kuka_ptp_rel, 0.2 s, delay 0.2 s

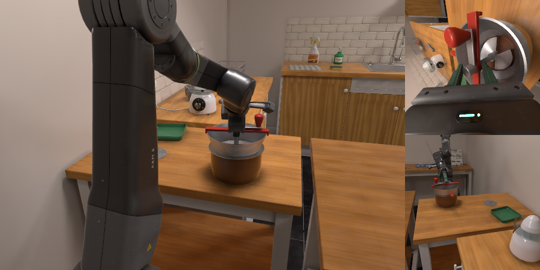R joints 3 23 85 23 30 59, 650 -49 1074, 68 16 -71, -69 -16 -70, 43. Torso joints 421. Base. Camera -181 -243 1398, 86 32 -38, 34 -94 -2

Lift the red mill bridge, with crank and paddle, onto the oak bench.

PTP_REL {A1 -0.01, A2 -0.03, A3 0.09, A4 -0.13, A5 0.01, A6 0.06}
GRIP(34.1)
